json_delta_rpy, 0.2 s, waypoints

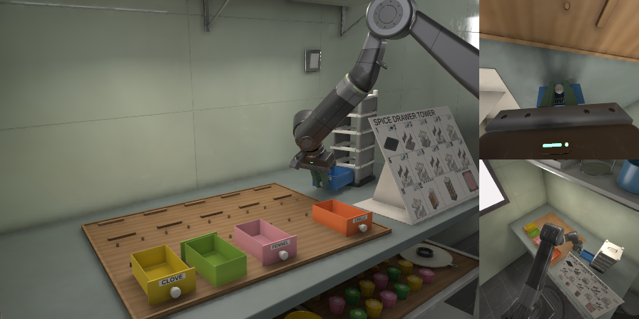R 657 55 36, 7 -42 -90, 98 17 0, 17. Base. Camera -127 965 410, 78 -58 -24, -60 -80 -3

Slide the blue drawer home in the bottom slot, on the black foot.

{"arm": {"position": {"x": 2.1, "y": -9.4, "z": 0.2}, "rotation": {"roll": -0.1, "pitch": 0.0, "yaw": 0.0}, "grip": 0.00}}
